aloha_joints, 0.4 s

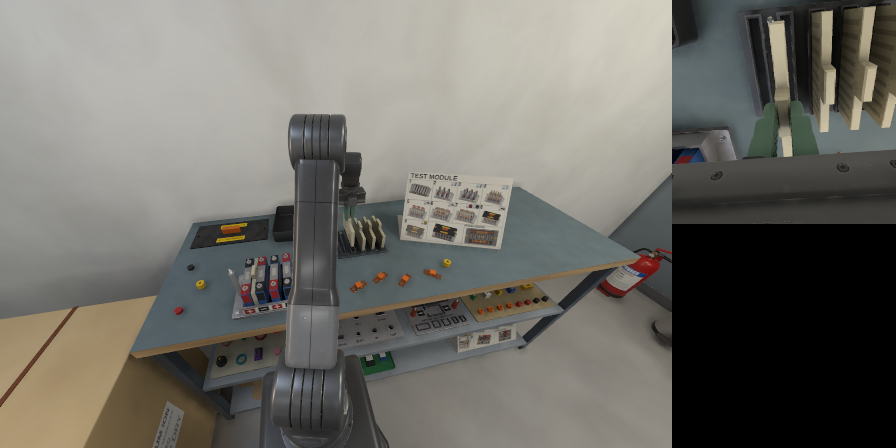R joints 14 45 65 0 70 -14, 622 -207 152, 0 0 -100, 0 -100 0, 11. Torso joints 530. Base. Head -11 38. Camera -82 -18 684, 77 -15 -62, -19 -98 0
[0.243, 0.793, 1.129, 0.000, 1.216, -0.248, 0.10, 0.530, 0.000, 0.000, 0.000, -0.192, 0.662]

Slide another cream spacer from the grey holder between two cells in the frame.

[0.133, 0.598, 1.264, 0.000, 1.278, -0.138, 0.07, 0.530, 0.000, 0.000, 0.000, -0.191, 0.662]
